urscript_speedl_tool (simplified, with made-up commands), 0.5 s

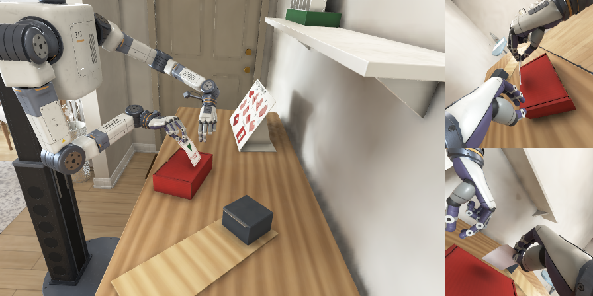R -123 485 979, 65 67 -37, 65 -74 -19, 0, tips 15 41 123, 22 51 125, 5 52 124, -10 43 56, -22 42 50. L -52 529 1095, 0 99 -17, 3 17 98, 10, tips 15 -35 124, 23 -59 126, 6 -59 125, -10 -40 66, -21 -39 60. Camera 1485, 3 46 89, 100 -6 0

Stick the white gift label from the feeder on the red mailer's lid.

right: speedl(in_tool([0.001, 0.000, -0.001, 0.00, 0.00, 0.00]), a=5)
right: rq_move(255)
right: set_thumb([-0.003, -0.002, -0.001])
right: set_index([0.000, 0.000, 0.000])
right: set_middle([0.000, 0.000, 0.000])
right: set_ring([0.000, 0.000, 0.000])
right: set_little([0.000, 0.000, 0.000])
left: speedl(in_tool([0.000, 0.000, 0.000, 0.00, 0.00, 0.00]), a=5)
left: rq_move(228)
left: set_thumb([0.000, 0.000, 0.000])
left: set_index([0.000, 0.000, 0.000])
left: set_middle([0.000, 0.000, 0.000])
left: set_ring([0.000, 0.000, 0.000])
left: set_little([0.000, 0.000, 0.000])
